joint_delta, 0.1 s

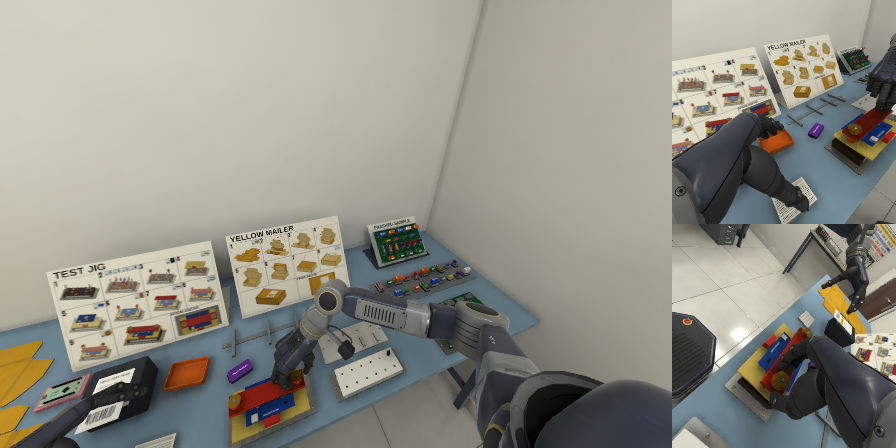R joints 39 60 -90 91 89 -67 -56, 408 -36 102, 2 -1 -100, -20 98 -1, 32, tips 15 23 124, 24 70 126, 7 70 125, -10 39 64, -22 40 57. L joints 100 38 -76 95 89 -77 -27, 412 303 147, 0 -56 -83, -94 29 -19, 96, tips 15 12 123, 21 -106 124, 4 -106 125, -13 -107 122, -28 -104 102. Torso joints 650. Base. Camera 117 -31 714, 80 -30 -53, -35 -94 0

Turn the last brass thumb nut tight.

R394539530376609365232501t500500500i500500500m500500500r500501502l500500501 B500500500
